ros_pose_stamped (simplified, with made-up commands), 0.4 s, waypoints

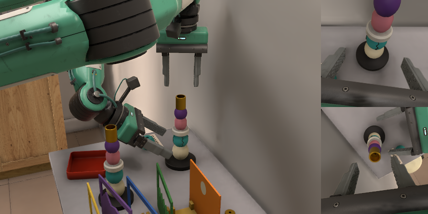R 643 -64 222, -1 0 -100, -94 35 1, 56. L 599 -58 65, 81 -13 -57, -16 -99 -1, 98. Camera 344 -905 590, 25 86 -44, 96 -29 -2
right_pose: {position: {x: 0.6425, y: -0.0640, z: 0.2219}, orientation: {x: 0.571, y: -0.821, z: -0.002, w: 0.003}}
right_gripper: {position: 0.0559}
left_pose: {position: {x: 0.5989, y: -0.0580, z: 0.0645}, orientation: {x: 0.884, y: -0.074, z: 0.461, w: 0.035}}
left_gripper: {position: 0.0980}

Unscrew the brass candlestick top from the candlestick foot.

right_pose: {position: {x: 0.6425, y: -0.0635, z: 0.2218}, orientation: {x: 0.571, y: -0.821, z: -0.002, w: 0.003}}
left_pose: {position: {x: 0.6018, y: -0.0570, z: 0.0591}, orientation: {x: 0.882, y: -0.081, z: 0.462, w: 0.038}}
